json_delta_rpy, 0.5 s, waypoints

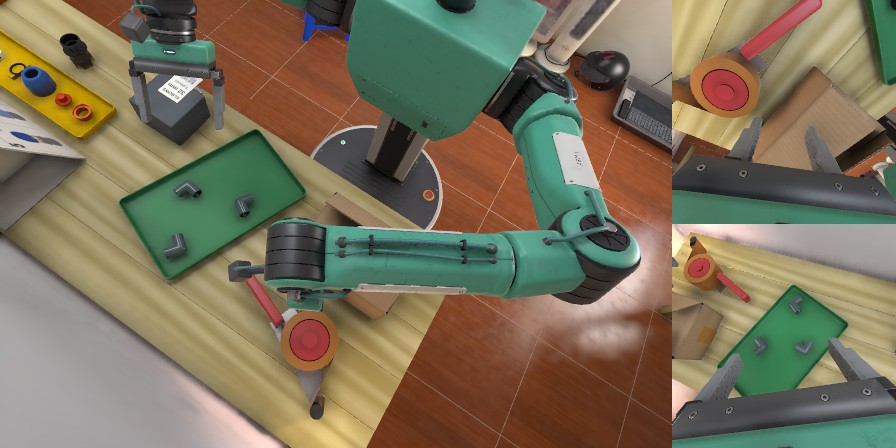R 528 -264 227, 49 30 -82, 51 -86 -1, 110. L 612 76 147, -17 11 -98, -88 -46 11, 55. Base. Camera 751 117 767, -37 -11 -92, -54 83 12

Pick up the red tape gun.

{"right": {"position": {"x": 0.2, "y": 0.8, "z": 0.4}, "rotation": {"roll": -0.4, "pitch": 0.2, "yaw": 0.0}}, "left": {"position": {"x": 41.1, "y": -22.4, "z": -11.1}, "rotation": {"roll": 18.5, "pitch": 0.9, "yaw": -27.7}, "grip": 0.54}, "base": {"forward": -0.1, "left": -0.2, "turn_left": 0.0}}
